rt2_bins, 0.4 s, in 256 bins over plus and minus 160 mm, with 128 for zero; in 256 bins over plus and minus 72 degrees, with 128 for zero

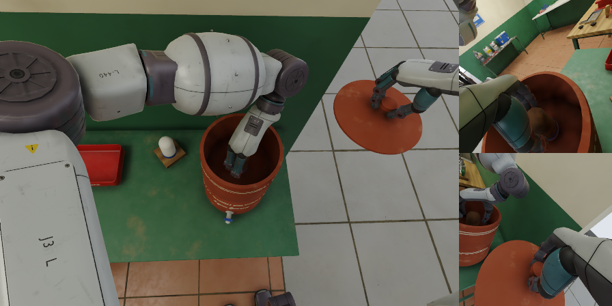R 511 -392 427, 5 2 -100, 91 41 6, 19, tips 21 37 153, 29 77 154, 5 75 154. L 545 -43 284, -1 0 -100, 71 -70 -1, 67, tips 21 -13 153, 30 -101 155, 6 -102 155. Camera 286 99 925, 39 -16 -91, -29 -95 4

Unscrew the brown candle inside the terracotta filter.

0 128 128 128 128 128 128 247 128 128 128 128 128 128 128 128 128 128 128 119 128 128 128 136 128 122 127 128 132 127 128 131 127
